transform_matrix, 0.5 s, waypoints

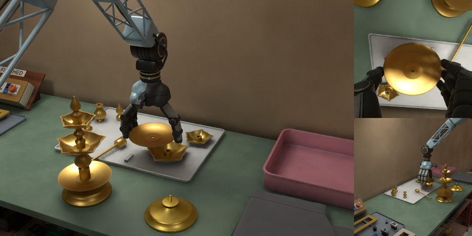R 745 249 98, 0 1 -100, -50 87 1, 142, tips 0 -84 176, 30 75 178, 0 81 178, -30 74 178. Base. Camera 47 -746 780, 55 69 -46, 78 -63 -2
matrix: -0.868 -0.496 -0.002 0.745 -0.496 0.868 0.010 0.249 -0.003 0.009 -1.000 0.098; gripper: 0.142; thumb: 0.000 -0.084 0.176; index: 0.030 0.075 0.178; middle: 0.000 0.081 0.178; ring: -0.030 0.074 0.178
base: 0.000 0.000 0.000

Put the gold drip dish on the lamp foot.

matrix: -0.876 -0.482 -0.001 0.653 -0.482 0.876 0.006 0.069 -0.002 0.005 -1.000 0.118; gripper: 0.127; thumb: 0.000 -0.057 0.180; index: 0.030 0.058 0.180; middle: 0.000 0.067 0.181; ring: -0.030 0.059 0.180
